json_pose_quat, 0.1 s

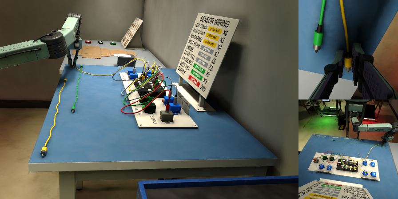R 627 431 21, -5 17 -98, -96 -29 0, 12. Base. Camera 715 -1257 397, 21 92 -32, 98 -19 9
{"arm": {"position": [0.627, 0.431, 0.021], "rotation": [0.053, -0.801, 0.593, 0.071], "gripper": 0.012}, "base": [0.000, 0.000, 0.000]}

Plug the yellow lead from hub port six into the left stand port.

{"arm": {"position": [0.627, 0.431, 0.025], "rotation": [0.051, -0.801, 0.593, 0.066], "gripper": 0.000}}
